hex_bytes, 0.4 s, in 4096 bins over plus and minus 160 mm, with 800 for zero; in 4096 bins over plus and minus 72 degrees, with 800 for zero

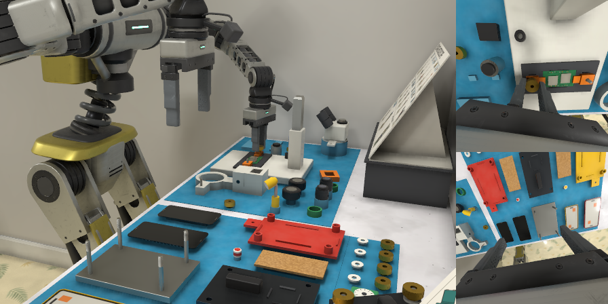R -63 174 796, 0 100 0, -36 0 -93, 110. L 97 412 1399, 0 100 0, -59 0 -81, 25. Base. Camera 1211, 0 30 96, 100 -1 0

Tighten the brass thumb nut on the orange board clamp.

8008008008008008000008077F78028047FFDB3D1B800800800
